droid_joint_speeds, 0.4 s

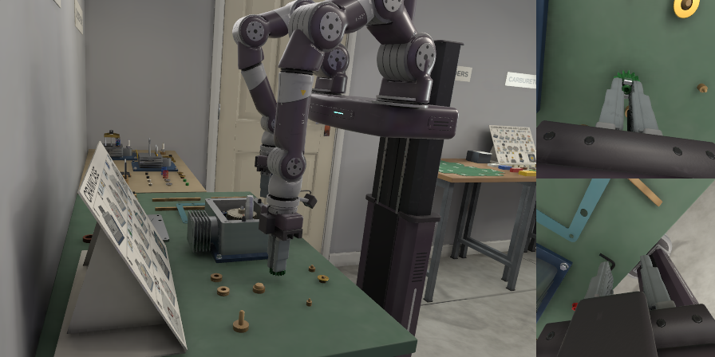R joints 0 44 56 107 0 -27 43, 229 -188 79, -1 0 -100, -68 -74 0, 38. L joints 11 49 56 74 -5 1 6, 363 248 42, 0 0 -100, -20 98 0, 12. Torso joints 903. Base. Camera 699 1017 426, -35 -91 -23, -94 34 8

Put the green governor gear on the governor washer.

[0.00, -0.02, -0.01, 0.02, 0.00, 0.01, 0.00, 0.60, -0.20, -0.51, 0.21, 0.21, 0.17, 0.10, 0.55, 1.00, -0.007, 0.000, 0.000, 0.000]
